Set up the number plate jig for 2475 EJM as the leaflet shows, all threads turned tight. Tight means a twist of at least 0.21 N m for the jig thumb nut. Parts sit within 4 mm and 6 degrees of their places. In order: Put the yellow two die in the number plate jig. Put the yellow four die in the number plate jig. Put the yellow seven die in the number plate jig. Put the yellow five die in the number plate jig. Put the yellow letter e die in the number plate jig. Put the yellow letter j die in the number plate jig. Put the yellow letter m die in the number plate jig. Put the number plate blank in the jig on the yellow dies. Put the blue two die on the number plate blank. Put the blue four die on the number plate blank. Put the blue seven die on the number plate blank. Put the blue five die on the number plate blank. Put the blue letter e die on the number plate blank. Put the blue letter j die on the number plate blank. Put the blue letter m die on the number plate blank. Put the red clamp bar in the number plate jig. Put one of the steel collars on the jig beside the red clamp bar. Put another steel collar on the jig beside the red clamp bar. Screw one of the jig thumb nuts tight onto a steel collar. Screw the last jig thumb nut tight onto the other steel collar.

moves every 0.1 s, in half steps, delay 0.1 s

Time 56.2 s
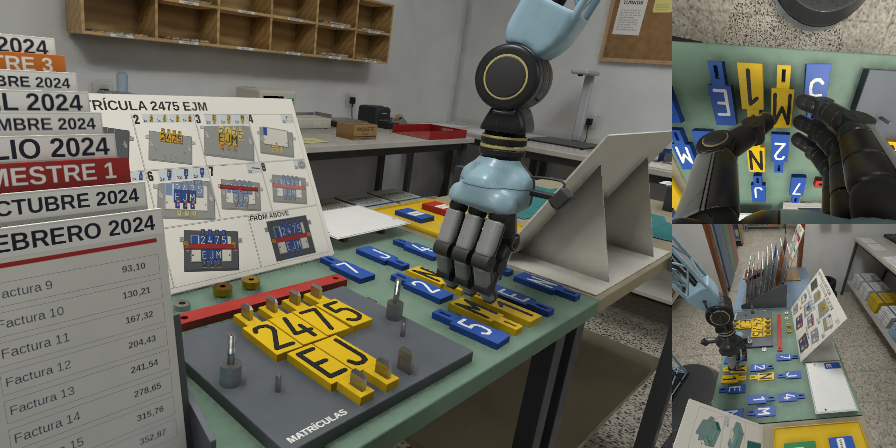C517 R555569427500600500428500431023t500476676i530522678m500522678r470522678e595397394

hold
R498510500
R500520500
R500526500
R498526500502500502500
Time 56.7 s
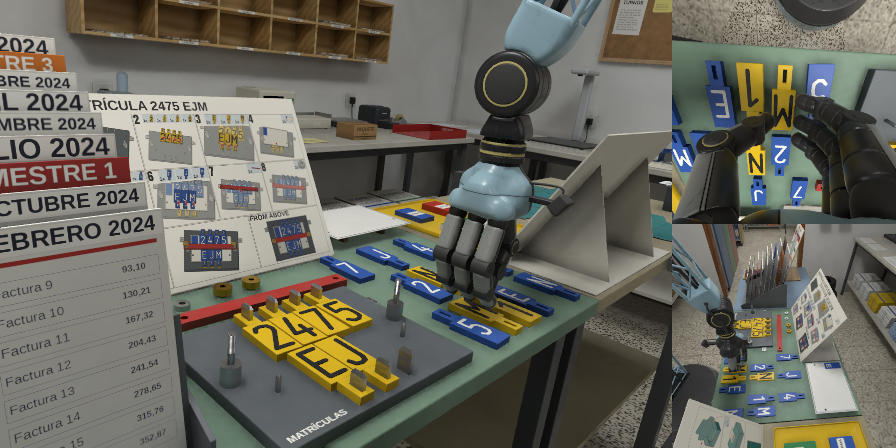C517 R555573428500600500428500431023t500476676i530522678m500522678r470522678e594400396

R498520498
R502514498t500501500i500499500m500498500r500499500
R502510500t500505500i500496500m500495500r500495500
R500508500
Ri500496500m500495500r500495500
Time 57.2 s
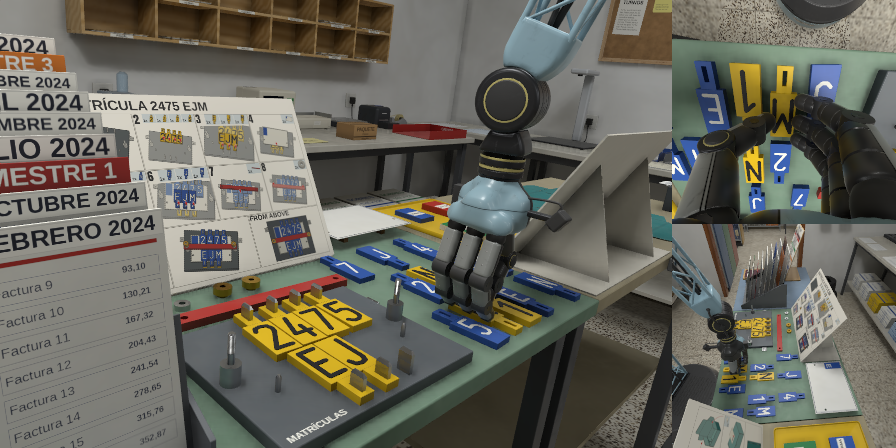C517 R555576427499600500428500431016t500479676i530519678m500518678r470518678e592402398

Rt500505500i500496500m500495500r500495500
Ri500496500m500495500r500495500
Rt500505500i500496500m500499500r500501500
Rt500501500i500501500m500498499r500499499
Rt500512495i500494498m500493497r500493497
R500500500t500523489i500488495m500486495r500486495
R499484496t500531483i500483493m500481492r500481493
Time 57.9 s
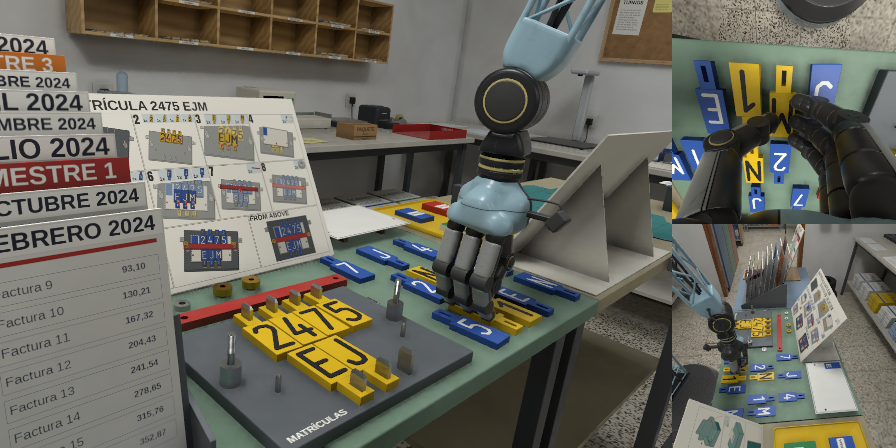C517 R555576427499600501428500431012t500481676i530517678m500517679r470517678e592402397

R494466488
R481456465
R467456439
R451464419
R438470412
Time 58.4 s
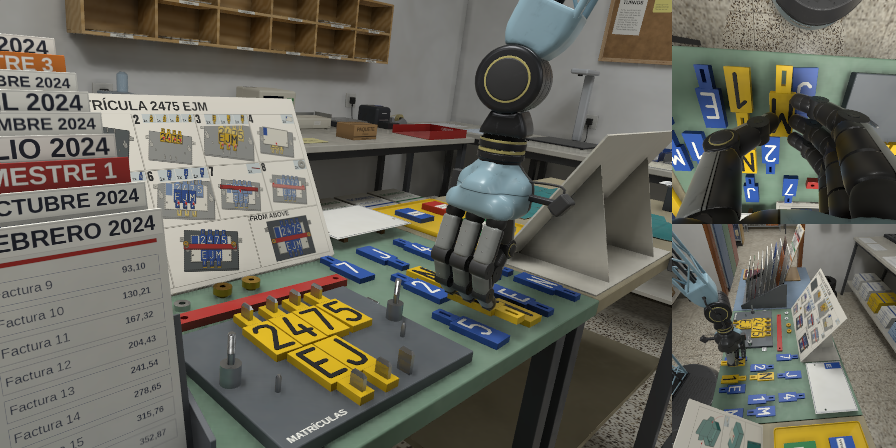C517 R548567416499600501428500431012t500481676i530517678m500517679r470517679e589393388

R429478414498500498500
R422482419
R414484425
R410486434
R408490446
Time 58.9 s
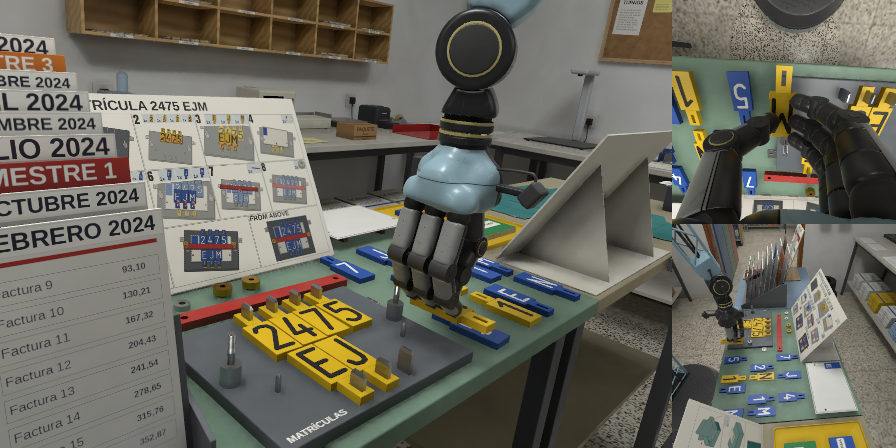C517 R528562396500600501428501431012t500481676i530517678m500517679r470517679e573389376

R414496456
R433504468
R455512482
R479512493
hold
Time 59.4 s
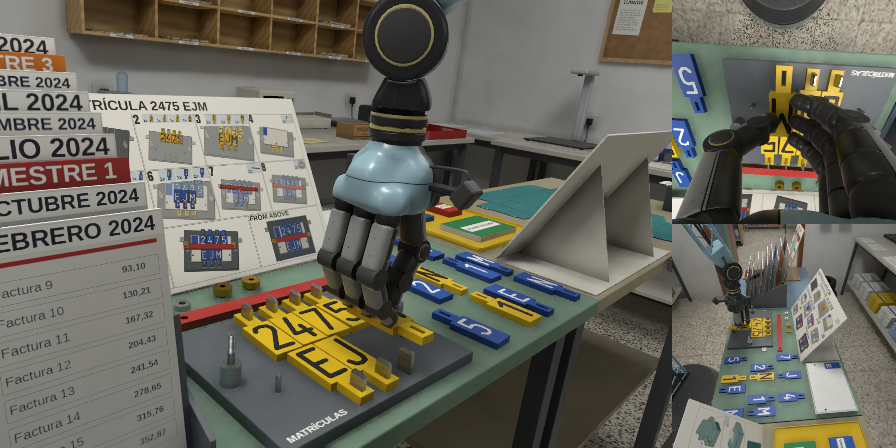C517 R513563389501600500428500431012t500481676i530517678m500517679r470517679e563391373

hold
hold
hold
R500502500502500502500
R500506498503502505500
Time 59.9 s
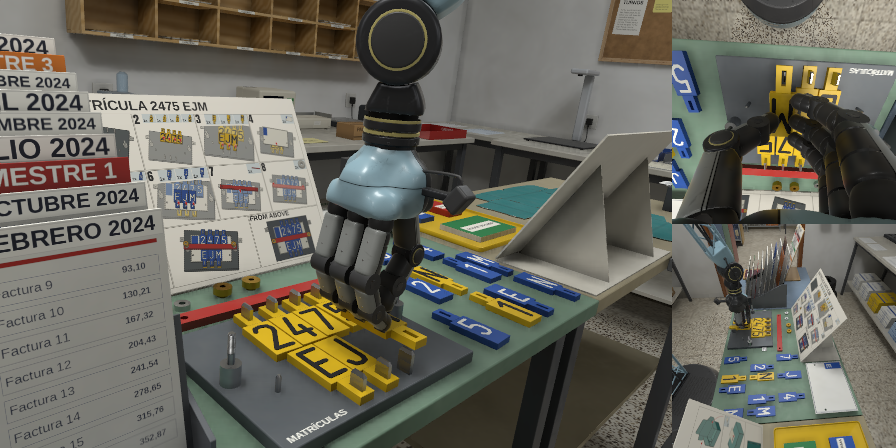C517 R513563389500600500428500431012t500481676i530517678m500517679r470517679e563391373

R500510498
R500516500
R500520502
R500524500
R500524500
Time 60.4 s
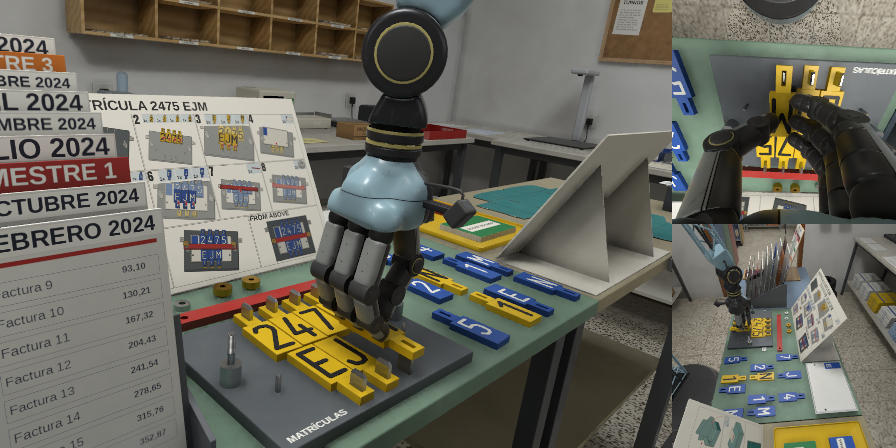C517 R512568389498600501427500431012t500481676i530517678m500517679r470517679e559394373

R500524500m500482492r500482492
R500516500t500523488i500488495m500487494r500487494
R500510498t500508496i500497498m500496498r500496498
Rt500497499i500503499m500503499r500503499
Rt500496500i500504500m500504500r500504500
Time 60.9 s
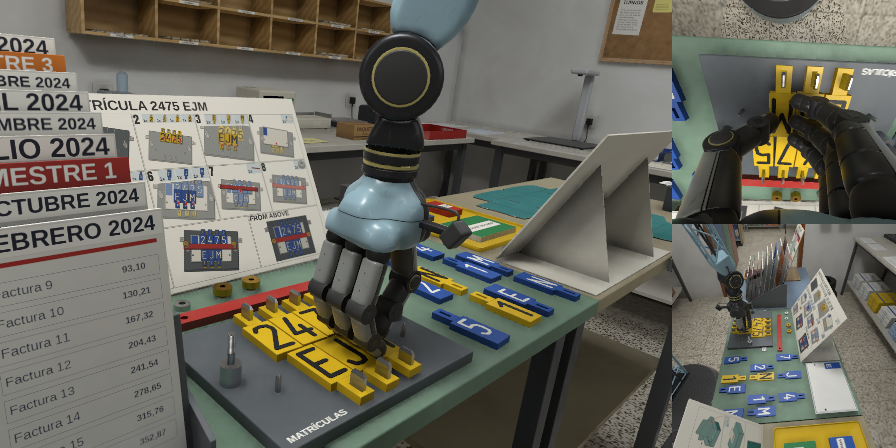C517 R512572389498600501427500431012t500481676i530517677m500517678r470517678e556396374

Rt500495501i500504501m500505500r500505500
Rt500497501i500502501m500502500r500503500
R500496502r500501500
R499482504
R496468509500502500500
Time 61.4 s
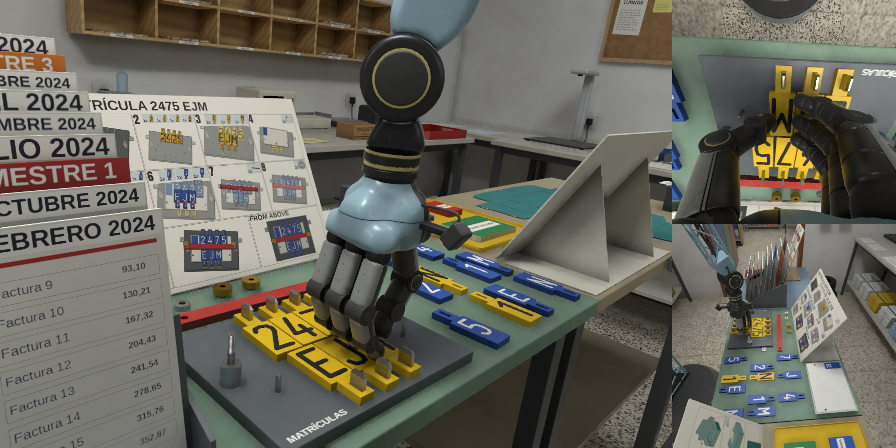C517 R512570389498600501427500431020t500477676i530521678m500521678r470521678e557395374

R486462534500510500500
R473466564500518500500
R467478589498530500500
R471488600498536502500
R479494608498542502500
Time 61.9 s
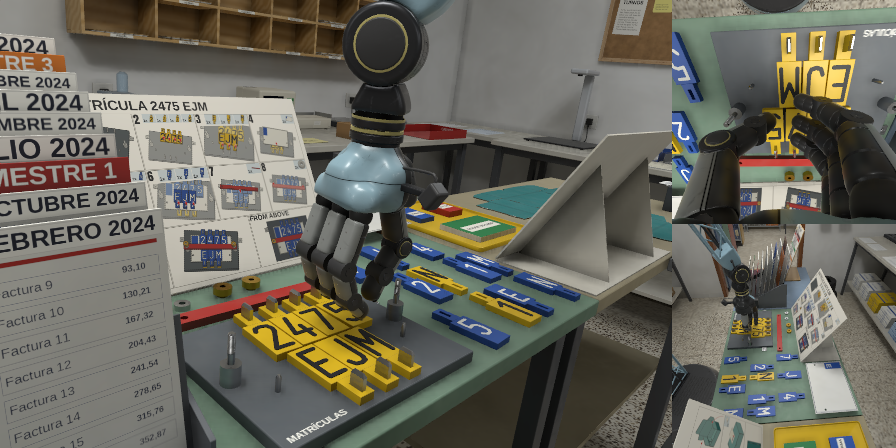C517 R506563406498600501415499447020t500477676i530521678m500521678r470521678e563396379

R487496610500544502500
R497498610500544502500
R506498608500542502500
R516498602500536502500
R520500593502530502500
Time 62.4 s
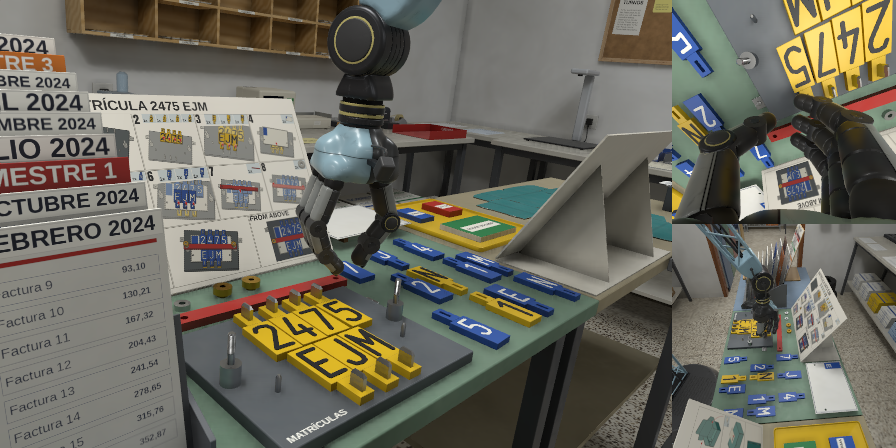C517 R506562431497600500402498478020t500477676i530521678m500521678r470521678e567404390

R519502572502522502500
R515502551502514502500
R509500525
R504500509502502500500
hold
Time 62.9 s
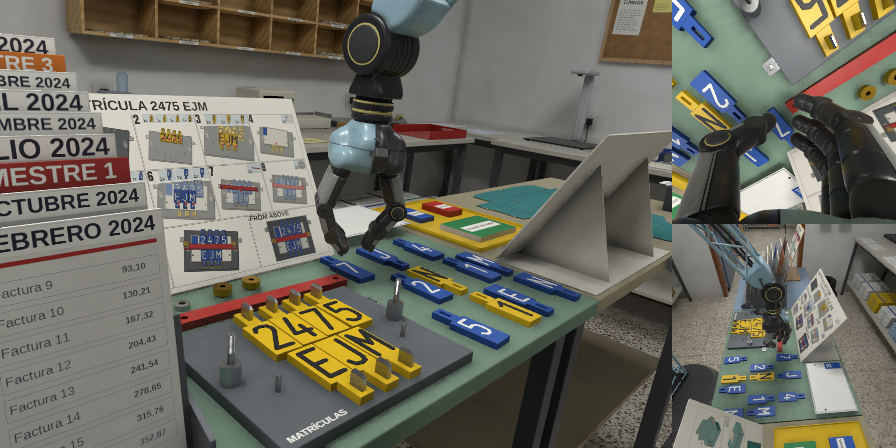C517 R509563445496600501400496492020t500477676i530521678m500521678r470521678e569407394

hold
Rt500499500i500501500m500501500
Rt500485503i500515503m500515503r500514503
Rt500451504i500537504m500541505r500545504
Rt500423492i500576493m500576493r500572495
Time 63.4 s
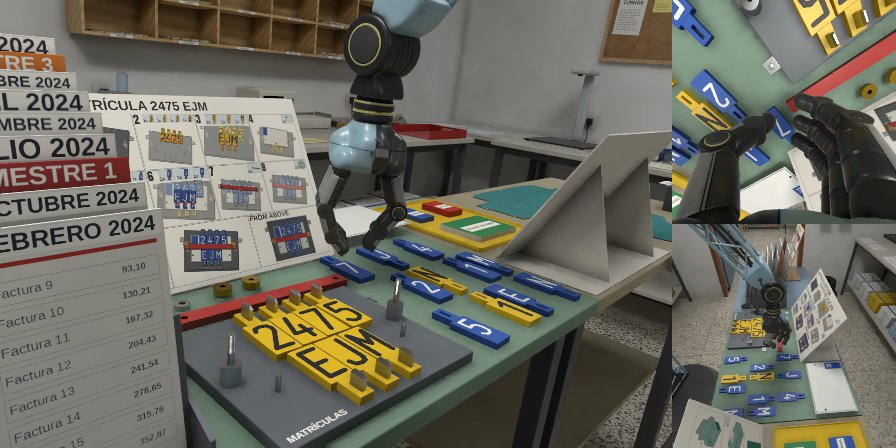C517 R509563445496600501400496493050t500463680i530536682m500536682r470537682e569407393

Rt500426483i500578482m500577482r500571485
Rt500443475i500554481m500550482r500547483
Ri500530483m500529483r500532482
Rt500486490i500513491r500517489
Rt500493494
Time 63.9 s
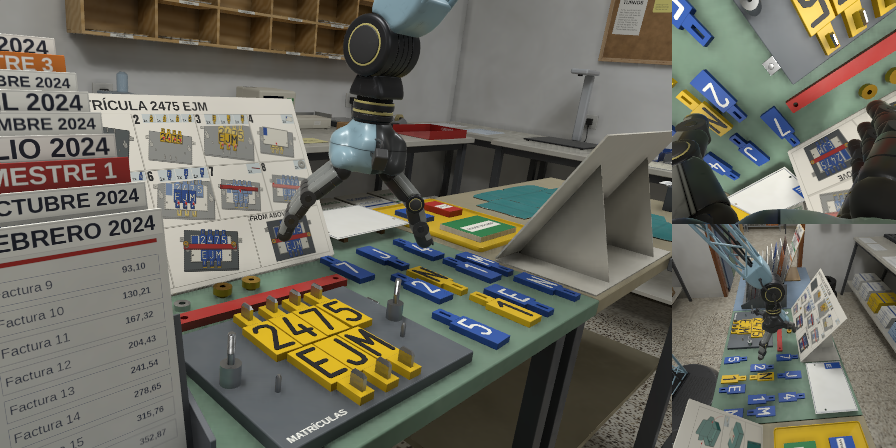C517 R509563445496600501400496493152t500385660i530616662m500616662r470615662e569407393

Rt500496497m500503498
Rt500496497r500502499
R502498500t500500501i500498501m500498501r500498501
R507488506500502500500t500505504i500494503m500493504r500493504
R517478516500504500500t500508508i500491506m500490507r500490507
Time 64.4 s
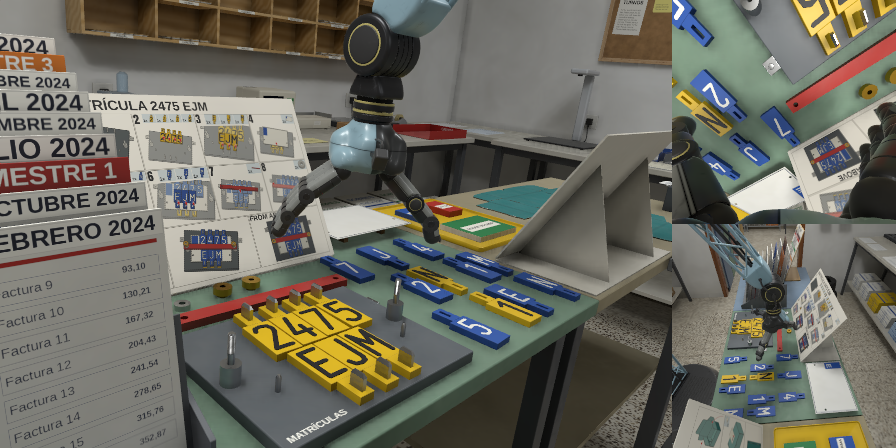C517 R510563445496600501400496493152t500381657i530616661m500617661r470616661e569406393

R538478539500510500500t500511509i500489507m500489508r500489508
R556488560500518502500t500512509i500489508m500490507r500490507
R564498578500526502500t500513509i500489508m500490507r500489507
R562504588500530502500t500511507i500490507r500494504
R552506596500534502500t500504503i500495503m500494504r500495503
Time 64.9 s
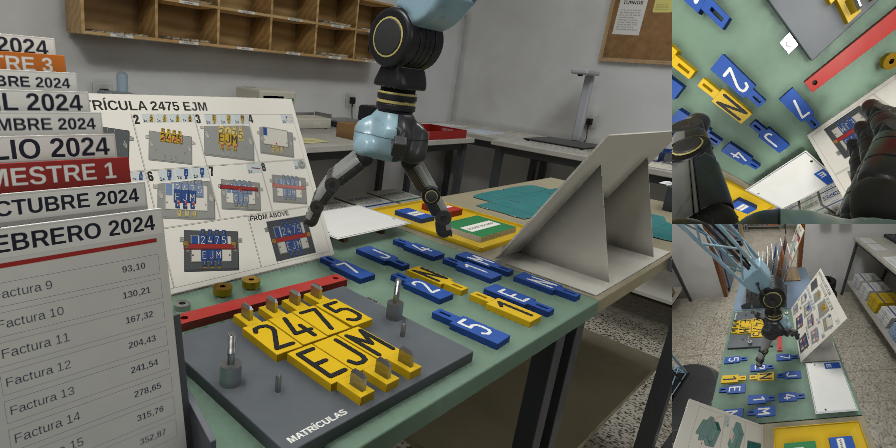C517 R523559461495600502401495510152t500397670i530600673m500601672r470600673e578408398

R540508603500536502500t500504503i500496503m500495503r500496503
R521508607500536502500t500501501i500498501m500497501r500499501
R502510609502538502500t500513506i500492504m500492504r500493503
R478510606502538502500t500503502i500498501m500499501r500498501
R458508601504538501500t500499500i500501499m500501500r500500501
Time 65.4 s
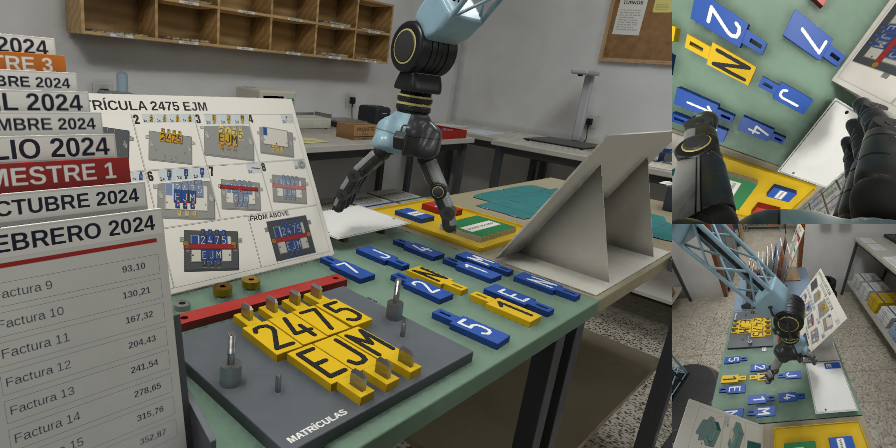C517 R527561488494600502410494542152t500406675i530593677m500593676r470594676e577422408

R442510593504536501500t500496498r500502499
R429512584504532501500i500502499
R426514573503528503500
R427516561503524503500
R443522542504516501500
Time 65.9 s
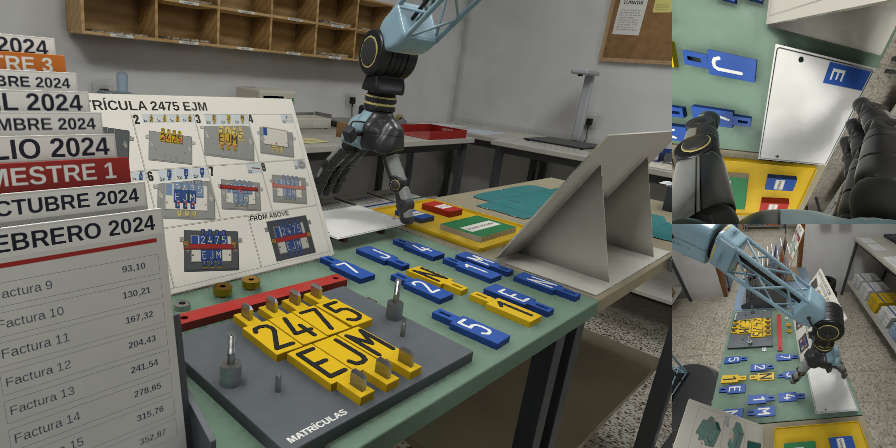C517 R510564509494600504425493566152t500402673i530596675m500596675r470596675e565446414

R463524526502508500500
R481516512502504500500
hold
hold
hold
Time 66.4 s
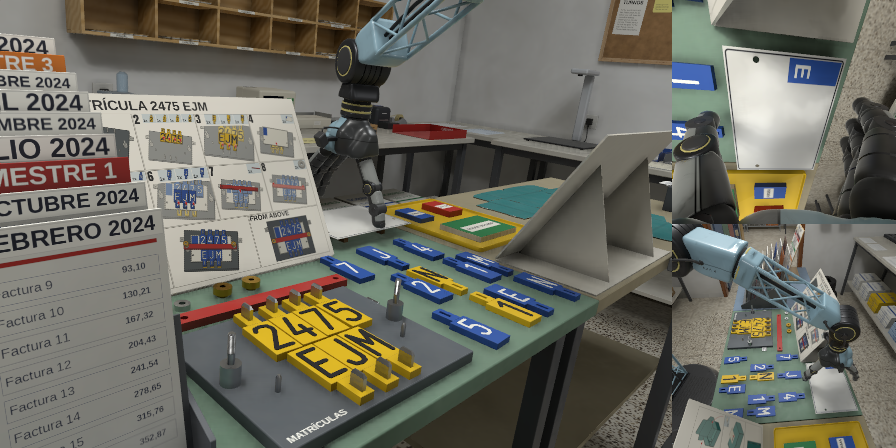C517 R505568512494600505428492569152t500402673i530596675m500596675r470596675e561455415

R502518502502500500500
R502536502
R502544500502498500500
R502536500
R502524498
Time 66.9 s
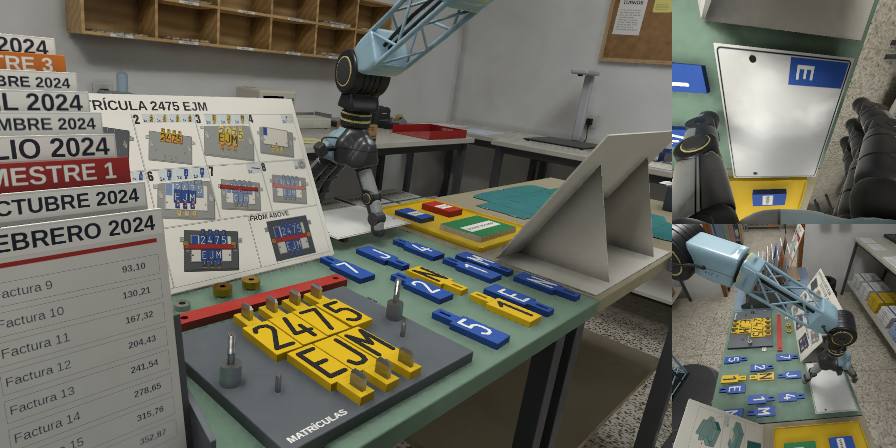C517 R505575513494600507428491568152t500402673i530596675m500596675r470596675e560458416

R500516500
R500508502
R500504500
hold
Rt500505503i500497502m500495502r500498501
Rt500509503i500493503m500492503r500495503
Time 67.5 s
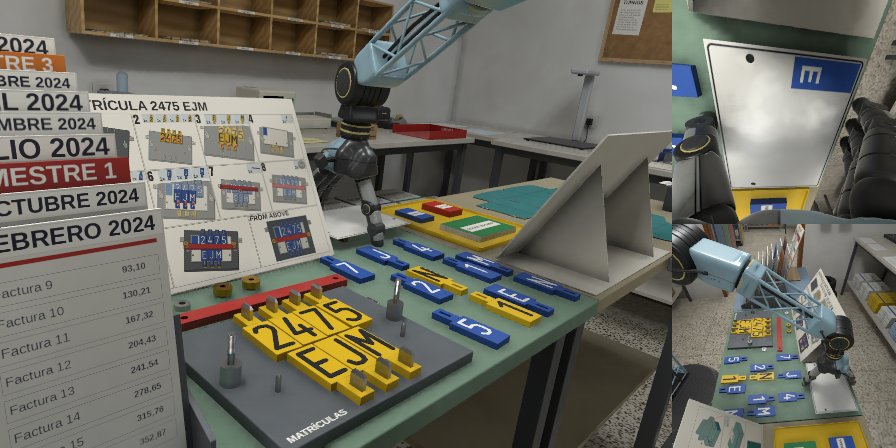C517 R506577513494600507428491568152t500402673i530595675m500595676r470596675e560460416

Rt500512503i500490503m500489502r500491503
Rt500511502i500489501m500492501r500490502
Rt500498500i500496502m500497502r500501500
Rt500511506i500491504m500491504r500498502
Rt500526509i500484506m500484506r500490504
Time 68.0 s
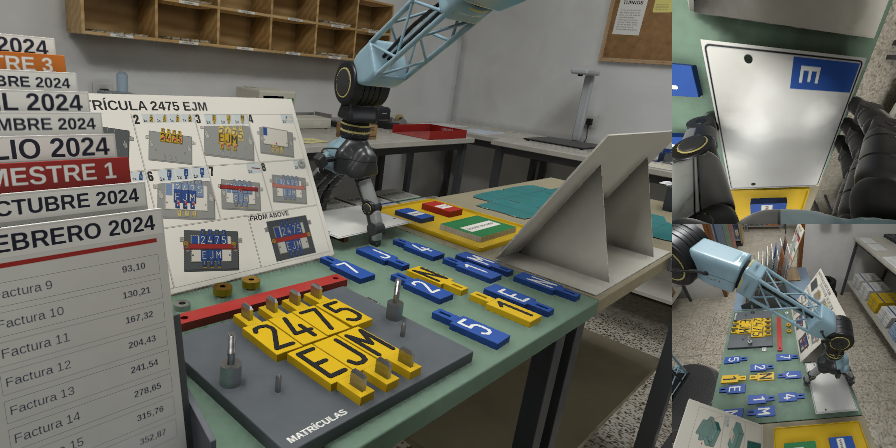C517 R505577513494600507428491568152t500406674i530589678m500588678r470590678e560460416

Rt500534510i500481506m500482505r500485505
Rt500539510i500477505m500477504r500482505
Ri500476504m500476504
Ri500476504
Rt500537510
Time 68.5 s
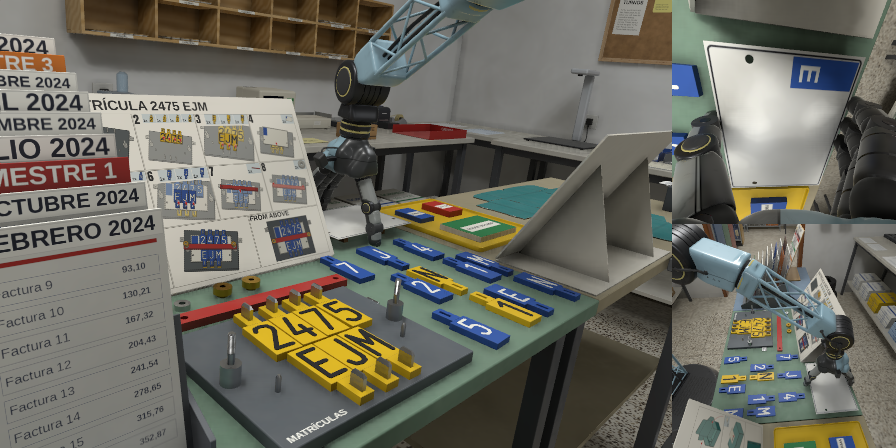C517 R506577513494600507428491568152t500408675i530588677m500587678r470586679e560460416

hold
R500502500
R500500500
R500496500
R500494500
R500494500
R500496500
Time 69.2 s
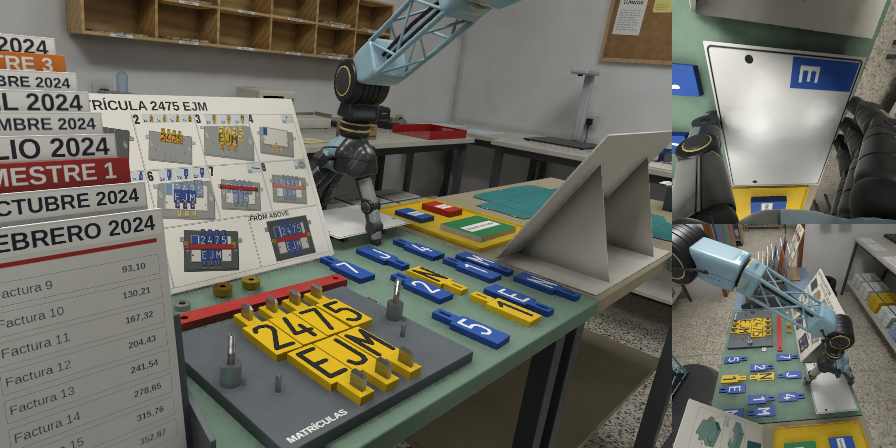C517 R505576513494600507428491568152t500407675i530588677m500587678r470586679e560459416

hold
hold
R504480499
R512462492
R534454479
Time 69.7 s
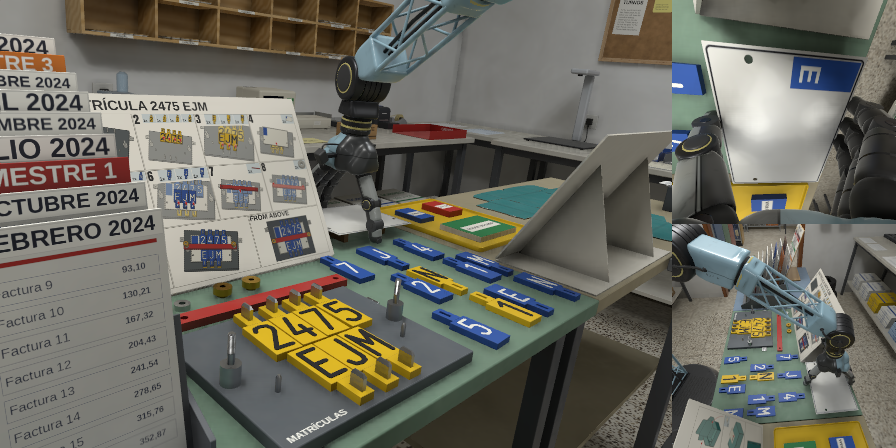C517 R506572512494600507428491568152t500407675i530588677m500587678r470586679e561455415

R556460461
R569470448
R571478438498502500500
R569486432
R562488428
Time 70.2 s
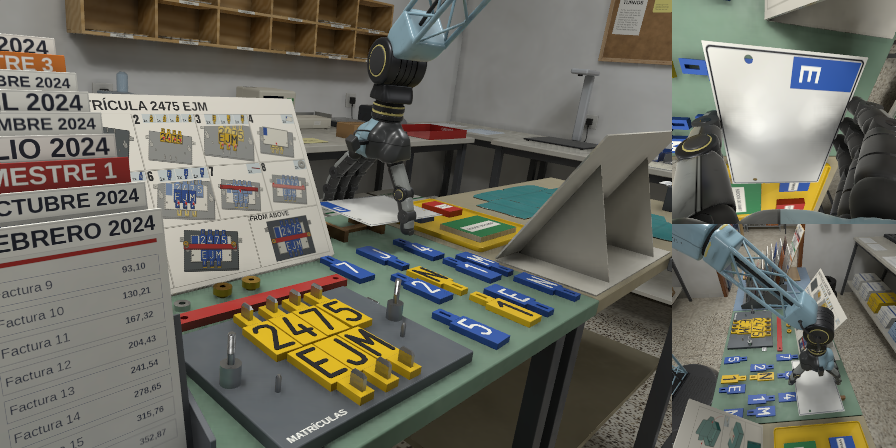C517 R522566499494600507428490569152t500407675i530588677m500587678r470586679e571431410

R555490422
R546492416498500498500t500537510i500476506m500476505r500484505
R535492411
R525492409
R517492407498500498500
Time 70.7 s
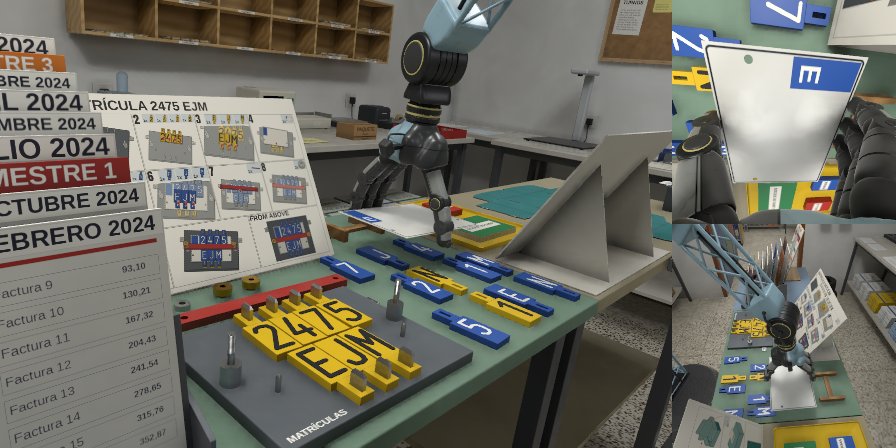C517 R534564475494600507428491569152t500407675i530588677m500586678r470586680e575413401

R509494406
R499494403
R491492404498500498500i500475506r500485504
R482492406
R478492409
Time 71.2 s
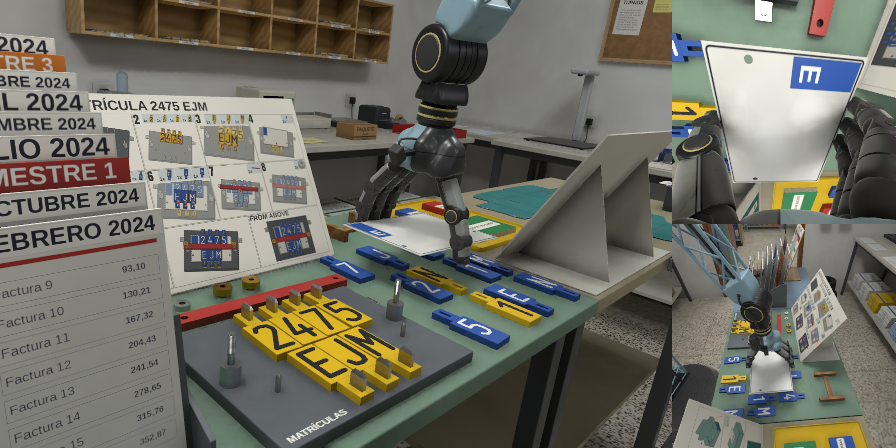C517 R532562451495600507428491569152t500407675i530588677m500586678r470586680e572401389

R474494408
R469492409
R465492410498500498500
R460492413
R456494414
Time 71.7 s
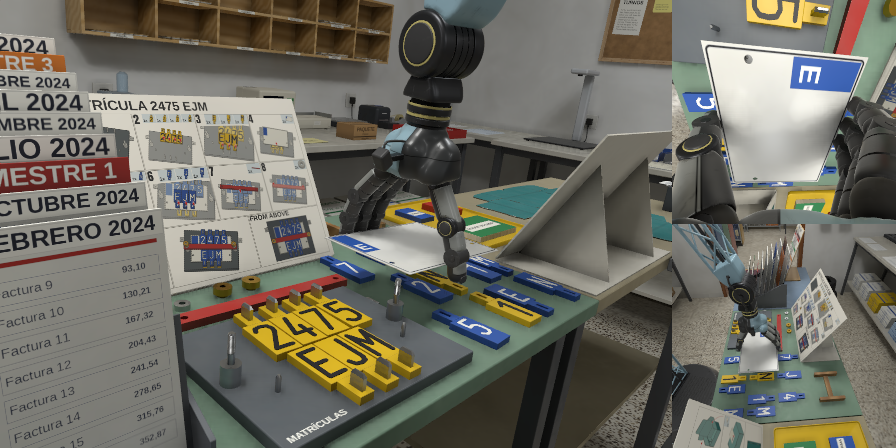C517 R523561428496600507428492569152t500407675i530588677m500586678r470586680e564394377

R456494416
R454494416
R451494417500500498500
R449494419
R449496419498500498500
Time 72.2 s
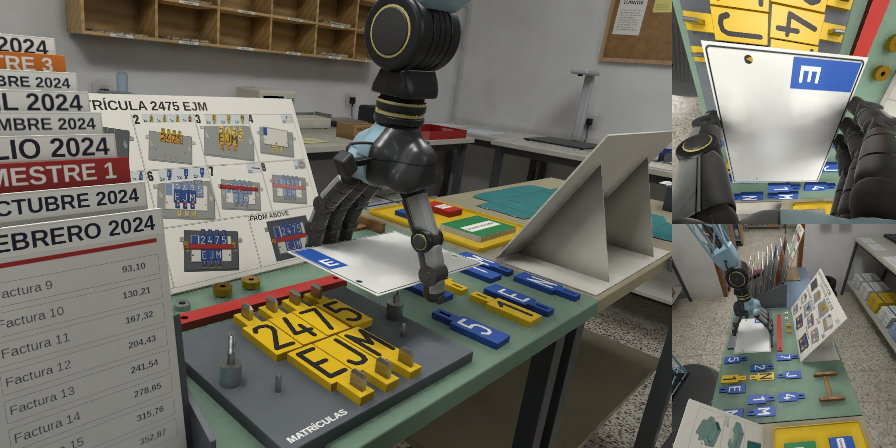C517 R512560408497600507428492569152t500407675i530588677m500586678r470586680e554390363

R446496422
R444498422t500536510i500474506r500486504
R444506424
R448516431
R464526453
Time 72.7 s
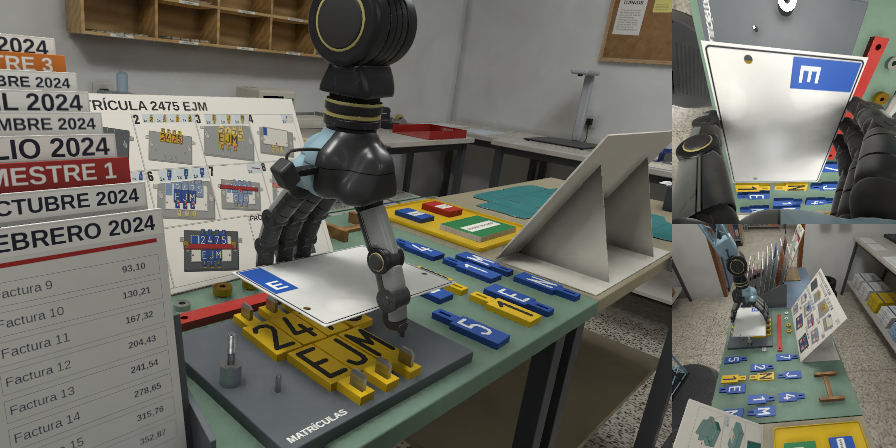C517 R497561387497600507428493569152t500407675i530587677m500586678r470586680e543390350

R480532473500500500500
R492522490
R498508498
hold
hold
